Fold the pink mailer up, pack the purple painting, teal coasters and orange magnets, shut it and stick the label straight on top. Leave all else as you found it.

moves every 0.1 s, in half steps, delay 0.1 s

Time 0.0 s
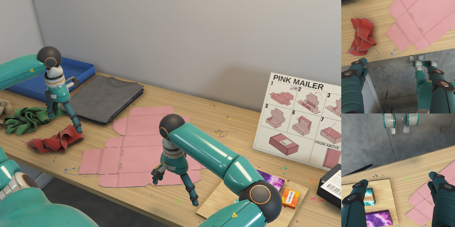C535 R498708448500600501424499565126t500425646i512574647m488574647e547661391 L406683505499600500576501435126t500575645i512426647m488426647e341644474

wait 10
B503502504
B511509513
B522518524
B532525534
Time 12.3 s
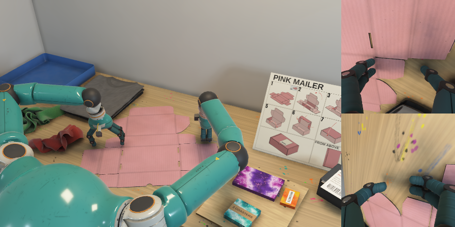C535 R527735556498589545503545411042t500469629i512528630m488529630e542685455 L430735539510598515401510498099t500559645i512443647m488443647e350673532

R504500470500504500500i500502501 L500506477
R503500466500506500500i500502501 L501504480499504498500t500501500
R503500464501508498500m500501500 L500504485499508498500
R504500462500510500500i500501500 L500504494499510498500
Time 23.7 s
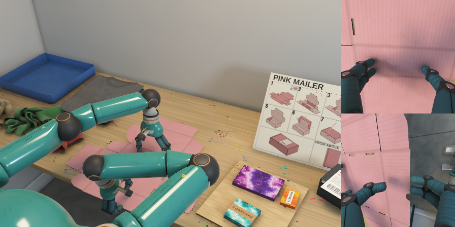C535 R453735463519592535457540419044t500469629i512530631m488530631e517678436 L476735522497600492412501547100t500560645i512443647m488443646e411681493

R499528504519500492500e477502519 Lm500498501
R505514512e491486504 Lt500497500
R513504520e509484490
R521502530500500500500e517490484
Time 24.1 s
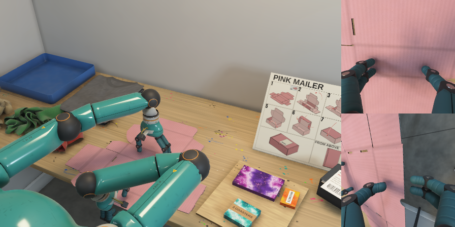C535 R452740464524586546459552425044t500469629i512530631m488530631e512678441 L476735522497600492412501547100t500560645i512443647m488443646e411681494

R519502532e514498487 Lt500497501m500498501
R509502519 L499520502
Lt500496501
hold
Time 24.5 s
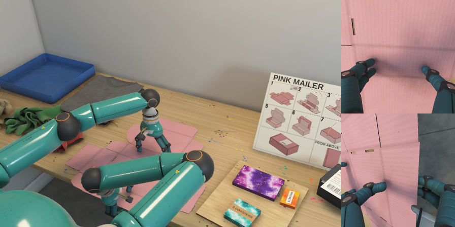C535 R455741469524586546459552425044t500469629i512530631m488530631e515677438 L476735522497600492412501547100t500560645i512443647m488443647e411681494

Lt500496501m500497500
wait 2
R503502503
hold
Lt500496502
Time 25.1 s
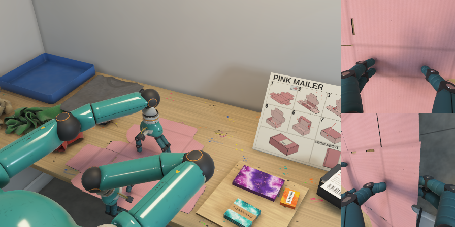C535 R455740469524586546459552425044t500469629i512530631m488530631e515677438 L476735522497600492412501547099t500559645i512443647m488443647e411681494

R501502502
hold
hold
R501492502498500501500
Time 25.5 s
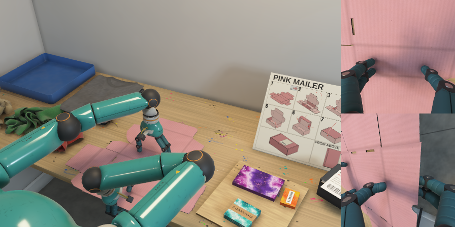C535 R455740469524586546459552425044t500469629i512530631m488530631e515677438 L476735522497600493412501547099t500559646i512443647m488443647e411681494

R501478502495500503500 Lt500496500
R503464503491500504500
R505454505486500507500
R509444515481500509500
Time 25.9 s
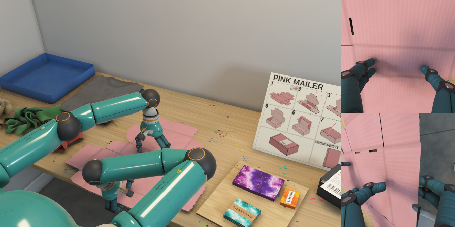C535 R455735469522588542458547422044t500469629i512530631m488530631e516674437 L476735522497600493412501547099t500559646i512443647m488442646e411681494

R515434522479500511500
R517430529474500514500i500499500 Lt500496501
R521430537471500515500
R526430544469500517500
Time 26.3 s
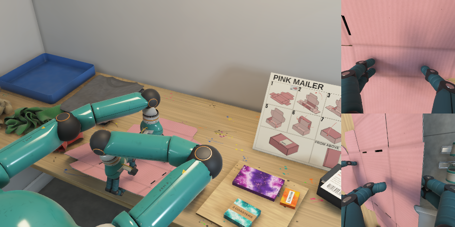C535 R458718474513597523454526415045t500469629i512531631m488531631e519665430 L476735522497600493412500547099t500559645i512443647m488442646e411681494

R527432548468500519500 Lt500495501
R529438553468500519500i500498499m500498499
R531446556469498517500e473488524 Lm500498501
R528458551472500513500i500498499e468486527
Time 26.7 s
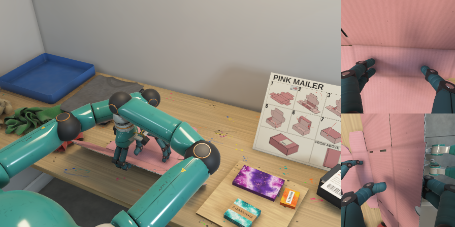C535 R462706483501600503453503412044t500469629i512531631m488531631e518664432 L476735522497600493412500547099t500559646i512443647m488442646e411681494

R525468546476500512500i500498500m500498500e466484526
R521480539483500510500e471478517
R517486531488500507500i500498500e474478512
R511492520 Lm500498500
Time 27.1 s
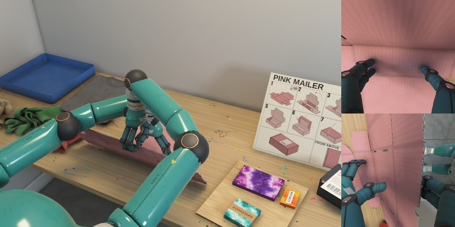C535 R467699491493599487454485413043t500469629i512530631m488530631e511660437 L476735522497600493412501547099t500559646i512443647m488442647e411681494

hold
R503500503500500500500
hold
R501502502i500499499
R495510488507500496500
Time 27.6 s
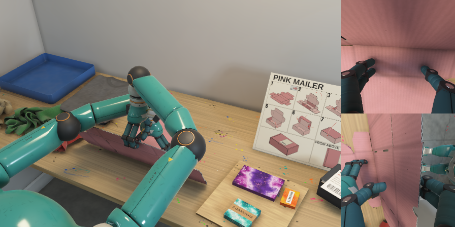C535 R467698493492599485454483413043t500469629i512529631m488529631e509659438 L476735522497600493412501547099t500559646i512443647m488442647e411681494

R485522471515500491500
R475536454522500487500i500500499m500500499 Lm500499500
R469552444529502485500m500501500e537494460
R470566442533502484500 Lt500495500
